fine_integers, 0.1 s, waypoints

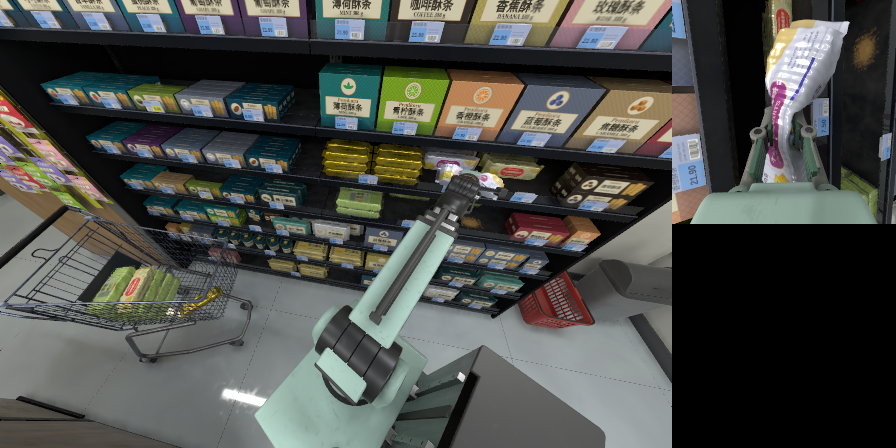R 91 -681 1178, 7 -94 -34, -19 32 -93, 20. Base. Camera 8 112 1651, 45 -49 -75, -74 -67 0
9080,-68063,117799,3075,-25135,17704,2014,0,0,0

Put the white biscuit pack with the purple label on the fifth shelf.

10809,-70968,117637,3064,-25151,17667,1969,-2,10,0
